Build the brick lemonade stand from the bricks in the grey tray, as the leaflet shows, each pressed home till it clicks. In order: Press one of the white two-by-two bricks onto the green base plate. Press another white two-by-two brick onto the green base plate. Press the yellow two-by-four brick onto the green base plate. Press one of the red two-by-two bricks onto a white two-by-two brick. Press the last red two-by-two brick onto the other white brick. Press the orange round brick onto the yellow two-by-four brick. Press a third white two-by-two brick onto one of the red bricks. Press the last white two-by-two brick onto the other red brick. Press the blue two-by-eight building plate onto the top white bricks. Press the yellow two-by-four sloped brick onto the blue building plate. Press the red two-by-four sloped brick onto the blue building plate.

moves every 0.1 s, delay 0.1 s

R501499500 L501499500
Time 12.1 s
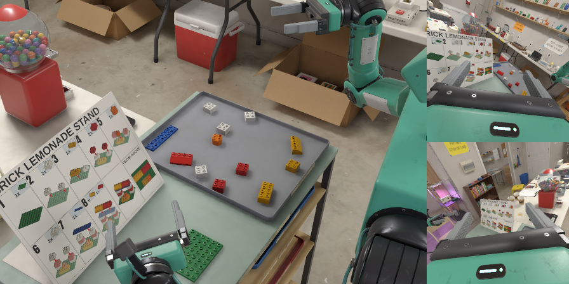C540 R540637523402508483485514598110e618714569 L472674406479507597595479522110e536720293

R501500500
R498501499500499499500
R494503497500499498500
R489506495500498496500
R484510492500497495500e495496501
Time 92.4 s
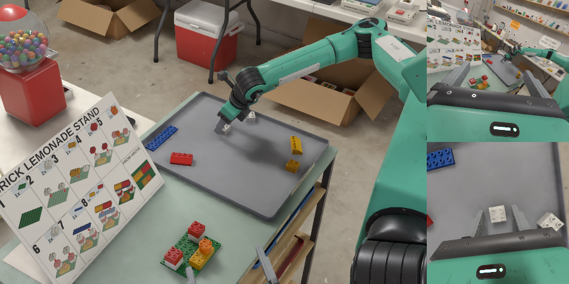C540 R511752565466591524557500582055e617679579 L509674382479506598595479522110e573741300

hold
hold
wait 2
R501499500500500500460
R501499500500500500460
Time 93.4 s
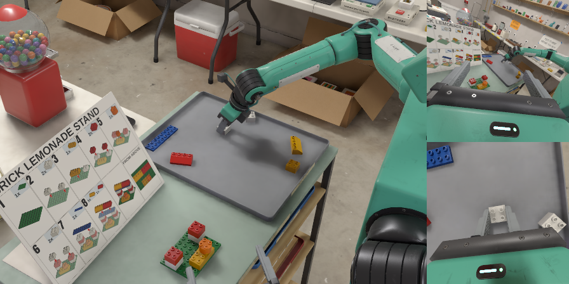C540 R511753565466591524557500582030e617679579 L509674382479506598595479522110e573741300

R499480493
R497473482
R494472470e485488498
R491478458500499499500
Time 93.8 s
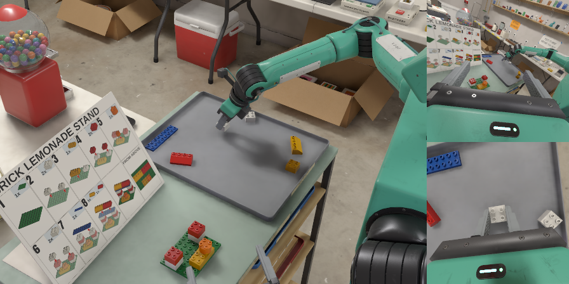C540 R510744560465591524557500582030e614676579 L509674382479506598595479522110e573741300

R490485451
R489491447
R489495446
R489497446e459501484
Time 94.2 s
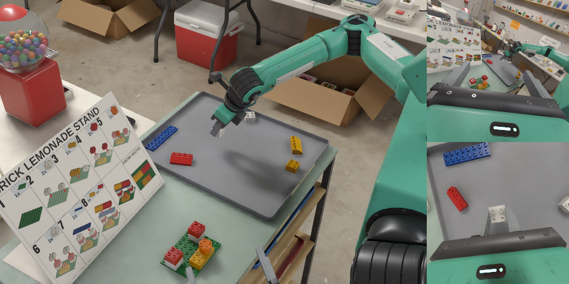C540 R505739540465591523556500583030e601676575 L509674381479506598595479522110e573741300

R488497445e458499482
R488496446500499500500
R489497446
R489497447
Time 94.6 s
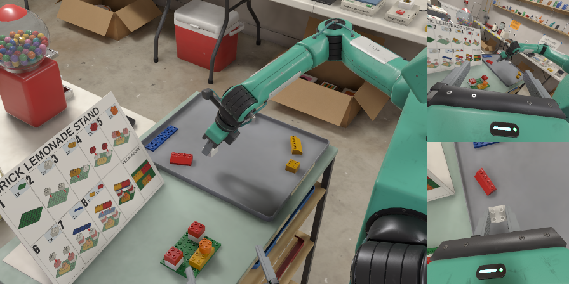C540 R499738517465591524556500583030e583676567 L509674381479506598595479522110e573741300

R489496446
R489496446e459501468
R489497446499499500500e462500468
R489497447 Le501497497
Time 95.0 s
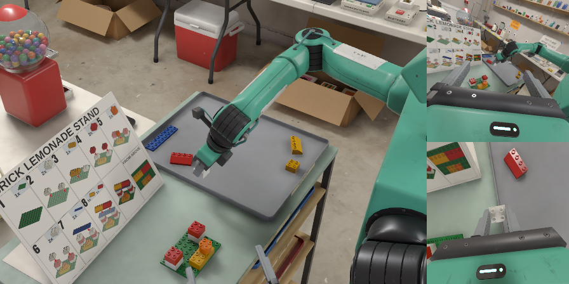C540 R494737495465591524555500583030e567677555 L509674381479506598595479522110e573741300

R489496447
R489495447
R489497447
R489497447500499500500
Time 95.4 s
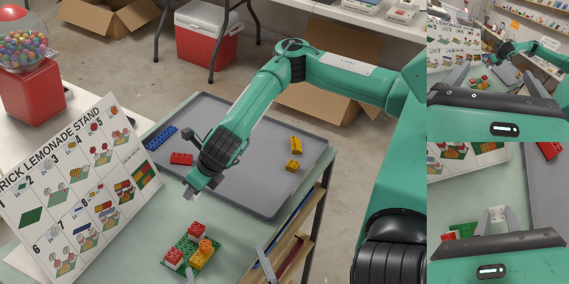C540 R488736473465591523555500584030e552678539 L509674381479506598595479522110e574741299

R489497447
R490498449
R491499452
R492501459
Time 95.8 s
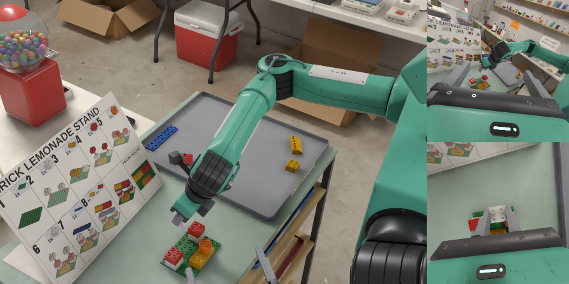C540 R483735451465591523554500584030e542679520 L509674381479506598595479522110e574740299

R494503468
R496507479
R498508488
R500506495
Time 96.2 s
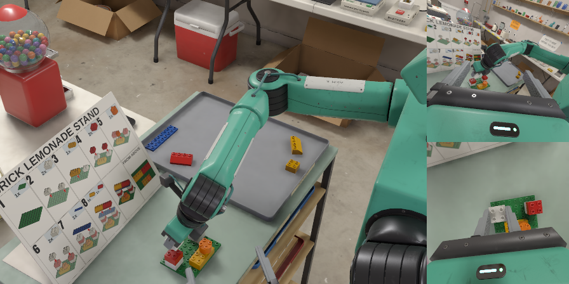C540 R480737439465591523554500584030e538681510 L509674381479506598595479522110e574740299

hold
hold
R501499500
hold
R502503500
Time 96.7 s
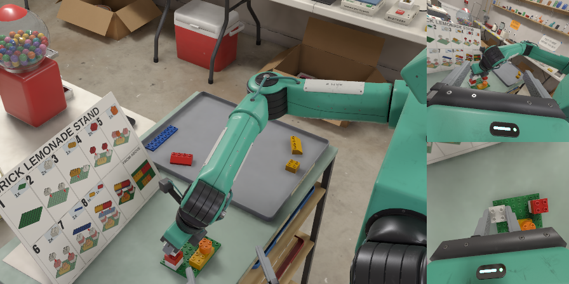C540 R480738438465591523554500584030e538681510 L509674381479506598595479522110e574740299

R502506500
R502506500
R501503500
R501502501
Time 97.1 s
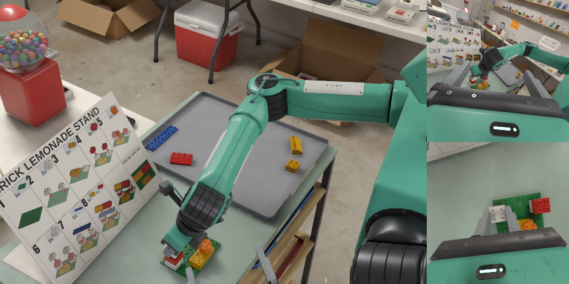C540 R480741438465591523554500584030e538682510 L509674381479506598595479522110e574740299

R501501501
R501501501
R501501500
hold
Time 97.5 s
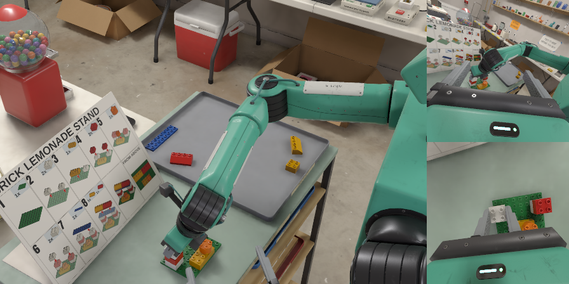C540 R480742438465591523554500584030e539683510 L509674381479506598595479522110e574740299

hold
R501503500
R501505500
R501506500
R501507501
R501507501
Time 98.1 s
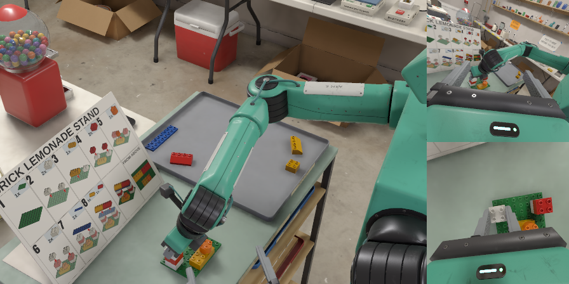C540 R480742438464591523554500584030e539683510 L509674381479506598595479522110e574740299

R501509501
hold
hold
R501504500500500499514
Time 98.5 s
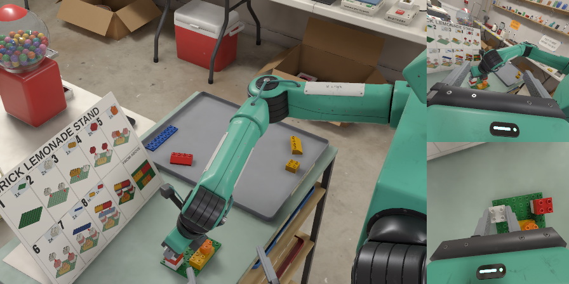C540 R480742438464591523554500584030e539683510 L509674381479506598595479522110e574740299

R501500500
R501499501
hold
hold
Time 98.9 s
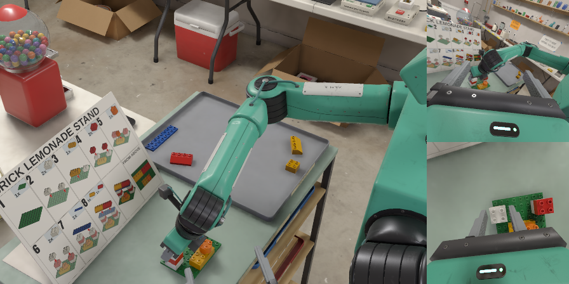C540 R480743438465591523554499584044e538683509 L508674381479506598595479522110e573741299

hold
hold
R501488502
R503477506
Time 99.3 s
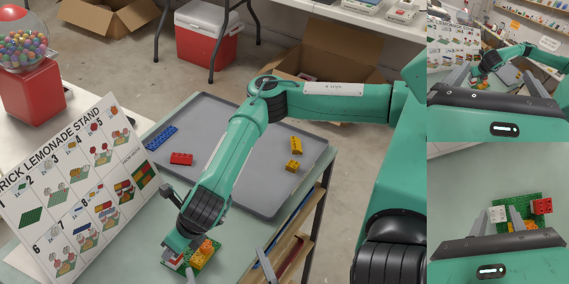C540 R480741438465591523554499584044e538683510 L509674381479506598595479522110e574740299

R508472519500503501500
R514474533500505500500
R517482546500507500500
R519491553500508500500
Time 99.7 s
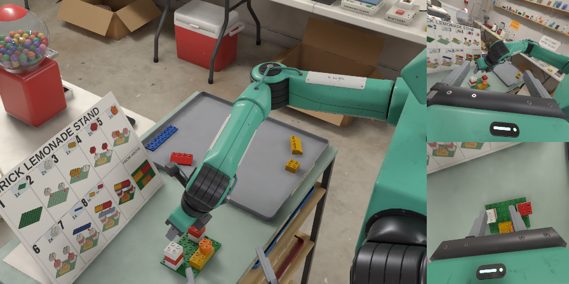C540 R484731450466591525559500580044e542677521 L509674381479506598595479522110e574740299

R520499555500509500500e522498544
R521502555500510500500e524499542
R522503555500511499500e526499541
R522504556500511499500
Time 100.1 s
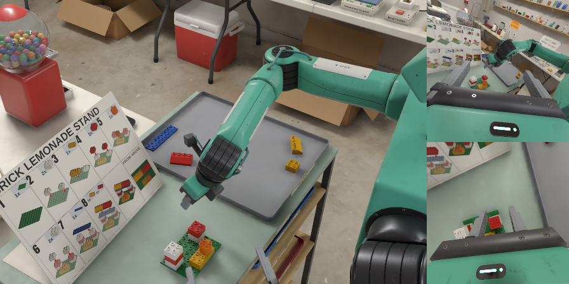C540 R493732473470591529570500571044e553677540 L509674381479506598595479522110e574740299

R520503555500511500500
R520504555500512500497
R521504555500512499500
R522503555501512499500
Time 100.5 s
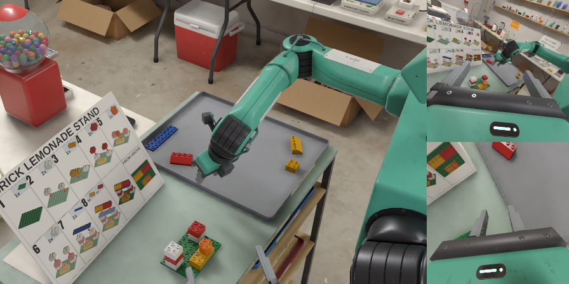C540 R500733492474591533580501561041e563678551 L509674381479506598595479522110e574741299

R521503555501512500500
R521503555500512500500e538499528
R521504555500512500500e539498526
R521503556500512500500e540497524
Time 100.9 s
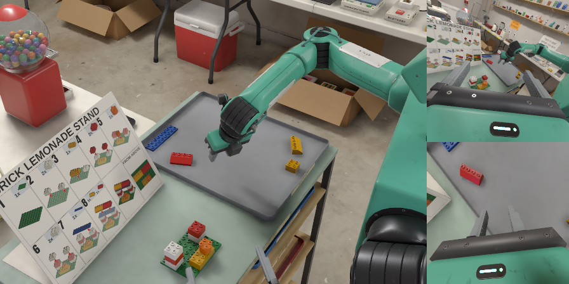C540 R509735515481591537589500546041e579678564 L509674381479506598595479522110e574741299

R522503555500512500500e541498522
R521503554500512500500e540499519
R521503554500512500500e538497516
R521503554500511500500
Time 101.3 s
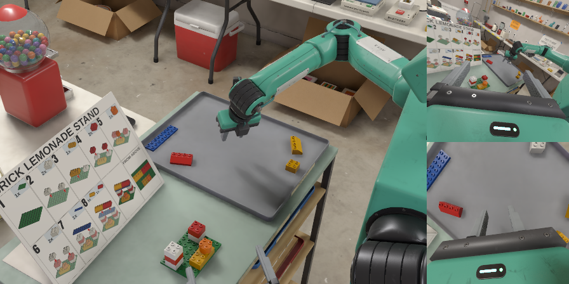C540 R519737541488591539596500528041e600677575 L509674381479506598595479522110e574741299

R521503554500510500500
R521503554500510500500
R520504552500509500500
R518504549501507500500
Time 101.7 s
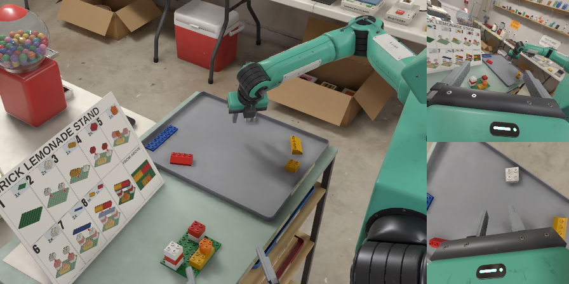C540 R528738563494591540599501514041e616677579 L509674381479506598595479522110e573741299

R516506542501506500500
R513507534500505500500e516499502
R509508523500503500500e509498501
R506508514
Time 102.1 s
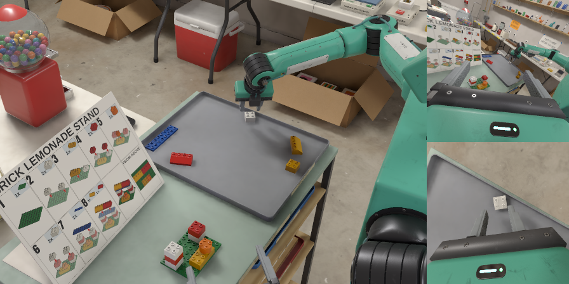C540 R533741577497591541600500508041e623677580 L509674382479506598595479522110e573741299

R504506506
hold
hold
hold
hold
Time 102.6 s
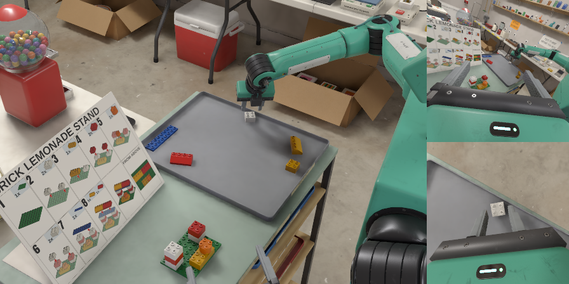C540 R534743579497591541600500507041e625677580 L509674382479506598595479522110e574741299

hold
R500499499
hold
R500499499
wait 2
R500506500
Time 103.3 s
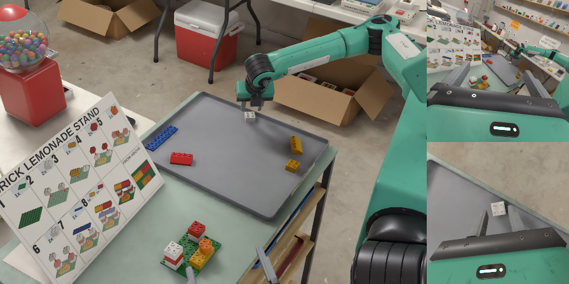C540 R534743579497591541600500507041e625677580 L509674382479506598595479522110e574741299

R500514500
R500518500500499500500
R501517500
R501513500
